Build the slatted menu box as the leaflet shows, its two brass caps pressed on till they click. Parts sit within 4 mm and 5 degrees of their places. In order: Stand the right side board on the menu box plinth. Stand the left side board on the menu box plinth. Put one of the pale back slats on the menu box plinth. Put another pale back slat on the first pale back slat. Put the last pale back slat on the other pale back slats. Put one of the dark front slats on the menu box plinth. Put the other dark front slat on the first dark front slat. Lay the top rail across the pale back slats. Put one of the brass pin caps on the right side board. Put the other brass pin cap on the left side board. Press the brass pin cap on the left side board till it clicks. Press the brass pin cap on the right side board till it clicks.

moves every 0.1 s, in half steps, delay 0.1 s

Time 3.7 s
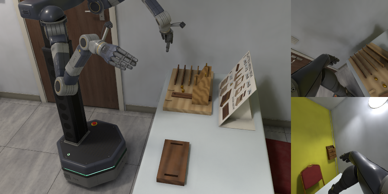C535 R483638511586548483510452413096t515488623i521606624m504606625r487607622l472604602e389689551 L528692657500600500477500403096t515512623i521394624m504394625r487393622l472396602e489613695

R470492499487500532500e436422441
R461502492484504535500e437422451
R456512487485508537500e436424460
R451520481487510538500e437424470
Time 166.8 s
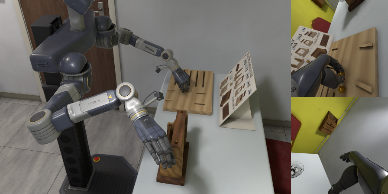C535 R506673417521591464547458422096t515488623i521606624m504606625r487607622l472604602e408658441 L548755633521597514445500583009t515467624i524445625m506441625r490460562l479460556e459686685

Lr500500497l500500498
L498488500
L498474498r500499497l500500498
L495452490
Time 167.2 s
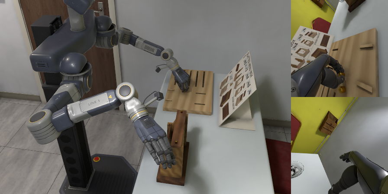C535 R506673418521591464547458422096t515488623i521606624m504606625r487607622l472604602e408658441 L548753633521597514445500583009t515467624i524445626m506441625r490460559l479460554e459685686

L490436475500504500500r500499498l500499498
L484426453500508500500e517458509
L478424434500510500500e527452506
L477426422500512500500r500499499l500499499
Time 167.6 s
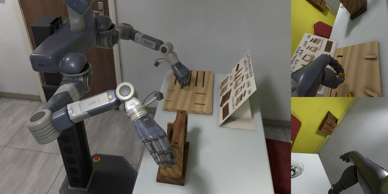C535 R506673418521591464547458422096t515488623i521606624m504606625r487607622l472604602e408658441 L545737623522597513449500586009t515467624i524445626m506441625r490459557l478459552e462677687

L475434418500514502500
L474438414500514500500
L476442410498514500500r499499499e555468481
L476446408498514500500e560470475
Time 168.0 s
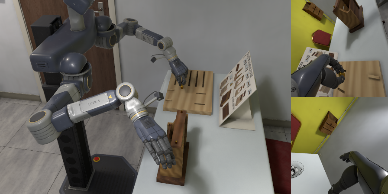C535 R506673417521591464547458422096t515488623i521606624m504606625r487607622l472604602e408658441 L540724604523597511458500591009t515467624i524445626m506441625r490458556l478458551e472670685

L476448408500514500500e563474468
L476450406500514500500e567472462
L478454406498516500500e568468454
L478456404498516500500
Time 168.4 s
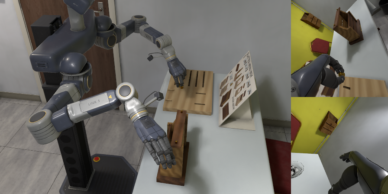C535 R506673417521591464547458422096t515488623i521606624m504606625r487607622l472604602e408658441 L535713583524597508469500595009t515467624i524445626m506441625r490458556l478458551e486663676

L480458403500516500500
L480460403500516500500
L481462401498516500500e560476427
L481464401498516500500e555476421
